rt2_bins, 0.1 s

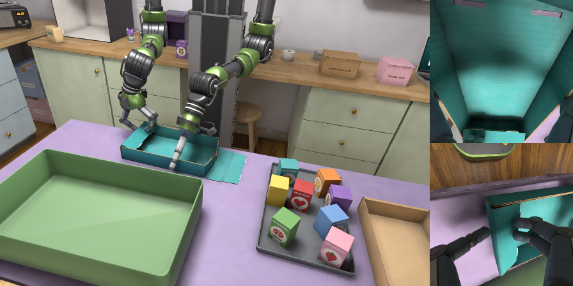R 443 -130 41, 12 31 -94, 1 95 31, 34, tips 0 -26 129, 12 26 131, -12 24 130. L 491 37 21, -2 -20 -98, 100 -4 -1, 126, tips 0 103 127, 12 -102 128, -12 -103 128. Base. Camera 1205 279 577, -81 -15 -57, -23 97 6

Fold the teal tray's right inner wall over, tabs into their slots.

0 129 127 126 119 127 128 185 128 128 128 128 128 128 128 128 128 128 128 128 128 128 128 0 128 128 128 128 128 128 128 128 128 128 128 128
